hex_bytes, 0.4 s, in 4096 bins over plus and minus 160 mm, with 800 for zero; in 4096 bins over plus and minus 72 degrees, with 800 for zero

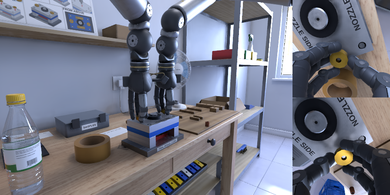R 71 143 631, -1 99 11, -27 -11 96, 23, tips 0 -18 145, 23 7 144, 0 23 148, -23 8 145. L -23 143 538, -2 99 11, 26 12 -96, 23, tips 0 17 144, 23 -9 144, 0 -23 148, -23 -8 144. Base. Camera 1017, 0 15 99, 100 2 0

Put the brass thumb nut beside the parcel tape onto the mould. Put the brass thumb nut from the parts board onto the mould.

8127FA8057F57CD9B4EF78007F980C8008008008008158068008008007F87F48037F080E9B8EF78008058088008008008007D180E80080E801800800800
